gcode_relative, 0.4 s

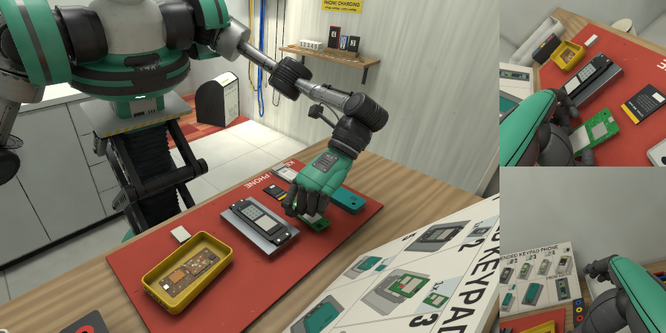R 406 -345 274, 51 66 -55, 86 -39 33, 96, tips 15 -12 123, 21 106 124, 4 106 125, -13 107 122, -28 104 102. L 586 111 22, 0 -4 -100, 2 100 -4, 30, tips 16 -16 107, 16 -78 107, 6 -44 74, -10 -40 66, -21 -39 59. Base. Camera 871 -253 425, -66 51 -55, 61 79 0

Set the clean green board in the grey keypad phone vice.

T2 G91 G1 X1.2 Y0.0 Z-14.6 A0.0 B0.1 C-0.1 S30.3
